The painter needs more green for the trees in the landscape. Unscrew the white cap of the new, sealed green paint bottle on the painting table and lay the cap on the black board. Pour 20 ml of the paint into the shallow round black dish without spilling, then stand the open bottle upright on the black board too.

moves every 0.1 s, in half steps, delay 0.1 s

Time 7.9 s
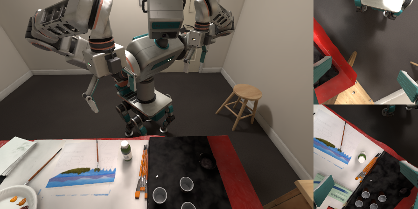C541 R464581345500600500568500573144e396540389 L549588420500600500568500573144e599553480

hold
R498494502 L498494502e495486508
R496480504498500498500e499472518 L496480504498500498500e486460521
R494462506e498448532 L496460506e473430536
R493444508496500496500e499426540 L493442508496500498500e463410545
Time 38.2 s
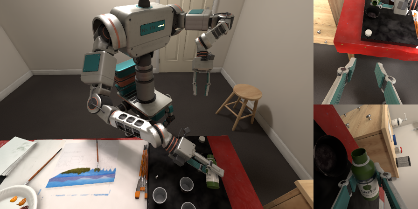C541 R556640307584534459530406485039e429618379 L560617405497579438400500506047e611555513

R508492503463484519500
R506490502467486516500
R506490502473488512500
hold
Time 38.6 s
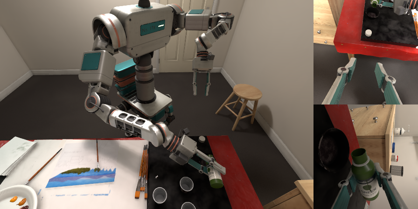C541 R557639308585534459540408506039e429615377 L560617405497579438400500506047e611555513

R502496500492496503500
hold
hold
hold
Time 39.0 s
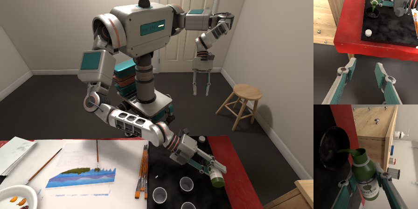C541 R557639308585534459541409510039e428614376 L560617405497579438400500506047e611555513

hold
hold
hold
hold
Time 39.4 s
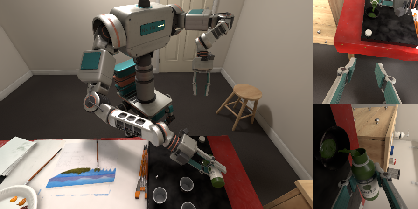C541 R557639308585534459541409510039e428614376 L560617405497579438400500506047e611555513

hold
hold
hold
hold
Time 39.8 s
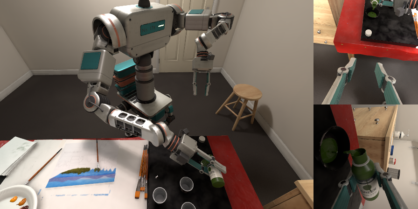C541 R557639308585534459541409510039e428614376 L560617405497579438400500506047e611555513

hold
hold
hold
hold
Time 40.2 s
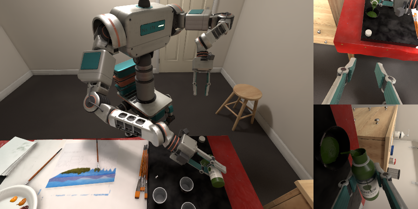C541 R557639308585534459541409510039e428614376 L560617405497579438400500506047e611555513

hold
hold
hold
hold
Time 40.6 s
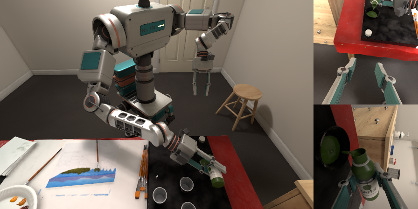C541 R557639308585534459541409510039e428614376 L560617405497579438400500506047e611555513

hold
hold
hold
hold
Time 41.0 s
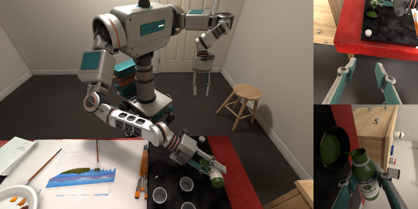C541 R557639308585534459541409510039e428614376 L560617405497579438400500506047e611555513

hold
hold
hold
hold
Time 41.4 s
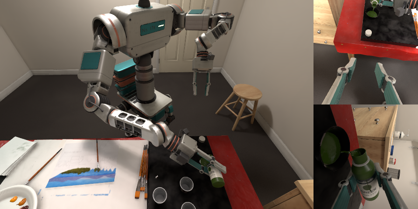C541 R557639308585534459541409510039e428614376 L560617405497579438400500506047e611555513

hold
hold
hold
hold
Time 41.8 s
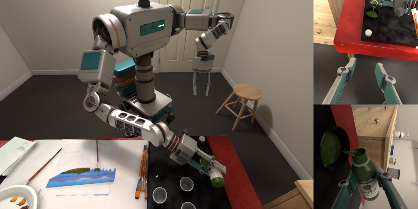C541 R557639308585534459541409510039e428614376 L560617405497579438400500506047e611555513

hold
hold
hold
hold
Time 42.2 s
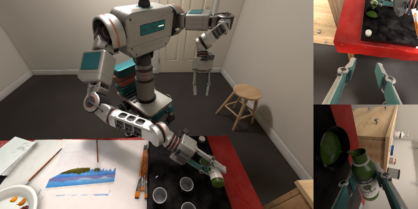C541 R557639308585534459541409510039e428614376 L560617405497579438400500506047e611555513

hold
hold
hold
hold
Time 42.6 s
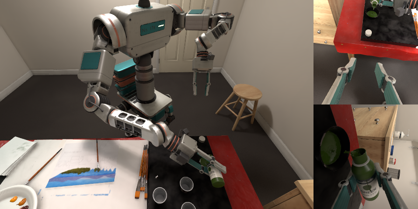C541 R557639308585534459541409510039e428614376 L560617405497579438400500506047e611555513

hold
hold
hold
hold
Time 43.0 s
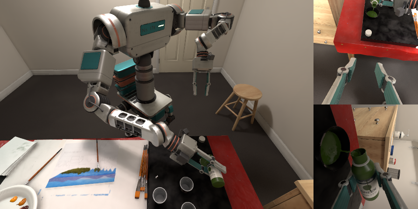C541 R557639308585534459541409510039e428614376 L560617405497579438400500506047e611555513

hold
hold
hold
hold
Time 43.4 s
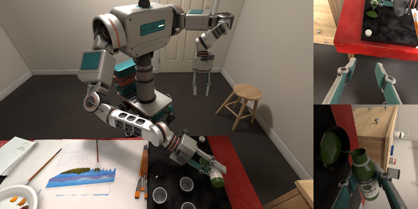C541 R557639308585534459541409510039e428614376 L560617405497579438400500506047e611555513

hold
hold
hold
hold
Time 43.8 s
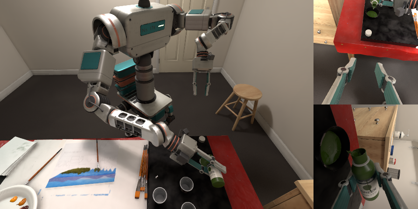C541 R557639308585534459541409510039e428614376 L560617405497579438400500506047e611555513

hold
hold
hold
hold
